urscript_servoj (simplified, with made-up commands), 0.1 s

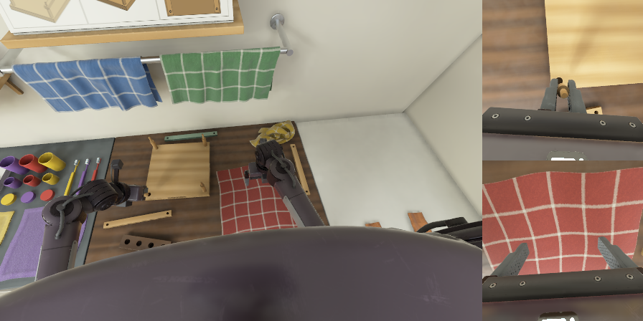R joints -4 1 -14 95 -1 -92 15, 422 -135 843, 0 0 -100, 0 -100 0, 110. L joints -16 23 13 105 -55 -51 42, 433 318 873, 41 -9 -91, -22 -98 0, 15. Torso joints 863. Base. Head -8 60. Camera 120 -8 1557, 49 -7 -87, -14 -99 0
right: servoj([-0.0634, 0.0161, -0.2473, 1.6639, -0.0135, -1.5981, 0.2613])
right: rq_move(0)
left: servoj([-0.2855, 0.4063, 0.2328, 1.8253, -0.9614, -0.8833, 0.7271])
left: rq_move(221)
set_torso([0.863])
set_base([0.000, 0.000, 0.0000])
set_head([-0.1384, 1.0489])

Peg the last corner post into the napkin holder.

right: servoj([-0.0659, 0.0165, -0.2471, 1.6672, -0.0135, -1.5983, 0.2612])
left: servoj([-0.2542, 0.4150, 0.2005, 1.7628, -0.9029, -0.8643, 0.6794])
left: rq_move(255)
set_base([0.000, 0.000, -0.0003])
